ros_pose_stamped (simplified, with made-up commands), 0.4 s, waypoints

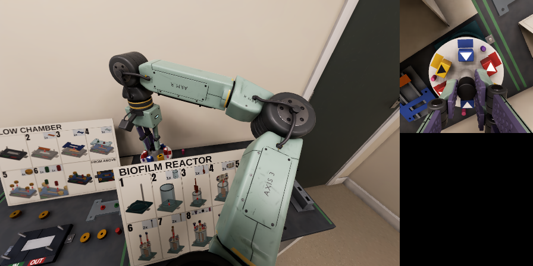R 604 162 228, 2 0 -100, 35 94 1, 20. Base. Camera 242 -1 544, 80 0 -59, 0 -100 0
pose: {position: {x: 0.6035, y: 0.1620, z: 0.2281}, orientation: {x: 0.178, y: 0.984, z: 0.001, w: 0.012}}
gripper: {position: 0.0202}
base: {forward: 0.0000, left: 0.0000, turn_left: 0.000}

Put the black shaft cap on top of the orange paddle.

pose: {position: {x: 0.6045, y: 0.1620, z: 0.2131}, orientation: {x: 0.177, y: 0.984, z: -0.001, w: 0.009}}
gripper: {position: 0.0003}
base: {forward: -0.0001, left: -0.0001, turn_left: 0.000}
